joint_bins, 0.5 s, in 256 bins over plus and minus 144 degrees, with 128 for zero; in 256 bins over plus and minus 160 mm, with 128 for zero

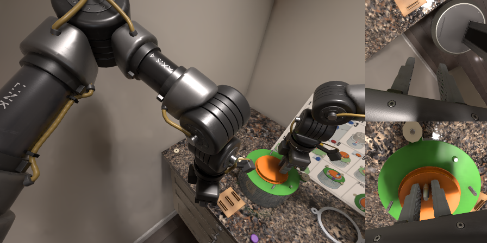R joints 106 37 -125 107 -63 5 78, 502 -294 141, 0 0 -100, -98 17 0, 18. L joints 113 -7 -105 121 -63 10 -54, 339 -21 212, 0 0 -100, -100 3 0, 36. Torso joints 884. Base. Camera 132 11 674, 72 9 -69, 13 -99 0

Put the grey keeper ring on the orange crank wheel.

132 131 129 131 125 130 130 83 128 128 128 128 128 128 128 84 128 128 128 128
